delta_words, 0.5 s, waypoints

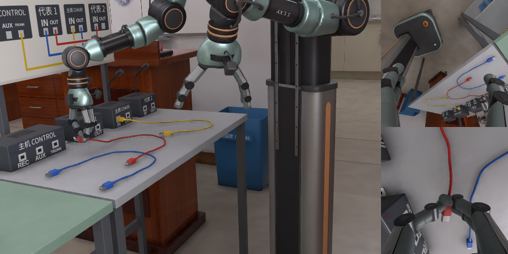R -350 355 1296, -2 100 -3, 82 0 -58, 0, tips 0 -5 142, 12 -1 141, -12 18 148. L 38 195 934, -13 93 34, -98 -7 -20, 126, tips 0 75 145, 12 -74 147, -12 -74 147. Base. Camera 1194, -1 26 97, 100 6 0

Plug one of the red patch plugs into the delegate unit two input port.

R right 94 up 34 away 163 tipnear 2 cw 32 tipright 3t500523485i500489494m500471486 L away 1 tipaway 0 B500500500
